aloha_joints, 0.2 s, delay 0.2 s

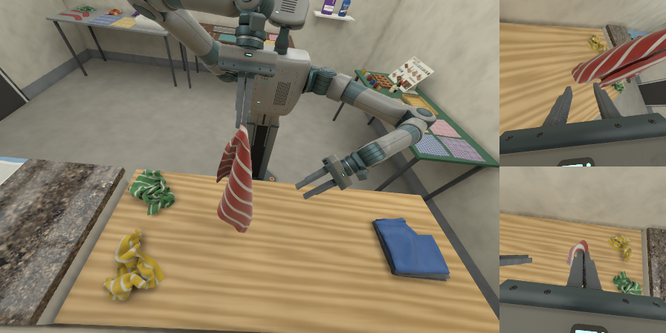R joints 139 30 -105 100 -75 82 -113, 626 -128 1451, 50 0 -87, 0 -100 0, 3. L joints 92 55 -93 111 108 -42 39, 623 130 1168, 24 -71 -66, -24 -70 67, 48. Torso joints 830. Base. Camera 1011 -113 1752, -63 4 -77, -6 99 11
[1.606, 0.964, -1.627, 1.942, 1.880, -0.732, 0.686, 0.38, 2.419, 0.518, -1.834, 1.742, -1.313, 1.430, -1.968, 0.02, 0.830, 0.000, 0.000, 0.000]

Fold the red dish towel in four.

[1.606, 0.964, -1.628, 1.942, 1.880, -0.732, 0.686, 0.38, 2.419, 0.518, -1.834, 1.742, -1.313, 1.430, -1.968, 0.05, 0.830, 0.000, 0.000, 0.000]
